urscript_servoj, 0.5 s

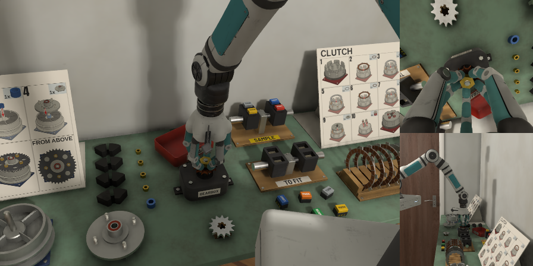R joints -35 47 99 0 34 -4, 507 315 97, 0 0 -100, 78 63 0, 26, tips 0 -19 147, 21 -7 148, 14 19 148, -12 17 148, -19 -6 147. Torso joints 821. Base. Camera -124 272 664, 79 8 -61, 13 -99 4
servoj([-0.6099, 0.8132, 1.7309, 0.0044, 0.5907, -0.0779])
rq_move(212)
set_thumb([0.000, -0.019, 0.147])
set_index([0.021, -0.007, 0.148])
set_middle([0.014, 0.019, 0.148])
set_ring([-0.012, 0.017, 0.148])
set_little([-0.019, -0.006, 0.147])
set_torso([0.821])
set_base([0.000, 0.000, 0.0000])

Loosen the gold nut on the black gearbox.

servoj([-0.6098, 0.8137, 1.7308, 0.0056, 0.5926, -0.3276])
rq_move(241)
set_thumb([0.000, 0.000, 0.135])
set_index([-0.009, 0.003, 0.129])
set_middle([-0.005, -0.008, 0.128])
set_ring([0.006, -0.007, 0.129])
set_little([0.008, 0.003, 0.130])
set_base([0.000, 0.000, -0.0001])
